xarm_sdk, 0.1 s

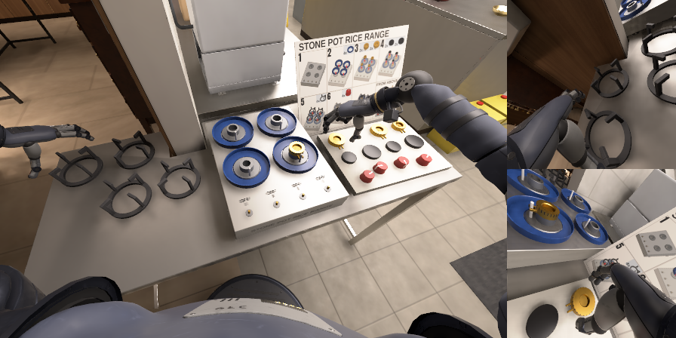R 625 -235 56, -1 1 -100, 45 89 0, 72, tips 15 3 124, 24 90 125, 7 90 125, -10 40 66, -21 39 60. L 435 587 70, 0 -1 -100, -89 45 -1, 96, tips 15 35 107, 21 -129 108, 4 -129 109, -12 -130 106, -31 -124 84. Base. Camera 123 7 526, 58 5 -82, 9 -100 0
right.set_servo_cartesian([624.8, -235.3, 56.3, 179.8, -0.6, 153.4])
right.set_gripper_position(636)
right.move_thumb(15.1, 3.2, 124.2)
right.move_index(24.1, 90.0, 125.4)
right.move_middle(6.7, 90.3, 125.5)
right.move_ring(-9.7, 40.2, 66.1)
right.move_little(-21.3, 39.3, 59.6)
left.set_servo_cartesian([434.8, 586.7, 69.6, -179.6, -0.4, -116.5])
left.set_gripper_position(850)
left.move_thumb(14.7, 35.4, 106.8)
left.move_index(20.8, -129.0, 108.0)
left.move_middle(4.4, -129.5, 109.4)
left.move_ring(-12.4, -130.0, 105.5)
left.move_little(-30.6, -124.2, 84.5)
base.move(0.0, 0.0, 0.0)

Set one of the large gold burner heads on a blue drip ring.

right.set_servo_cartesian([625.3, -236.6, 52.4, 179.9, -0.4, 153.2])
right.set_gripper_position(640)
right.move_thumb(15.3, 2.6, 124.2)
right.move_index(24.1, 90.2, 125.4)
right.move_middle(6.6, 90.4, 125.5)
right.move_ring(-9.8, 39.8, 66.1)
right.move_little(-21.1, 39.3, 59.7)
left.set_servo_cartesian([434.4, 586.8, 69.5, -179.6, -0.5, -116.5])
left.move_thumb(14.6, 35.3, 106.8)
left.move_index(20.7, -129.0, 107.9)
left.move_middle(4.5, -129.5, 109.4)
left.move_ring(-12.5, -130.1, 105.5)
left.move_little(-30.5, -124.4, 84.5)
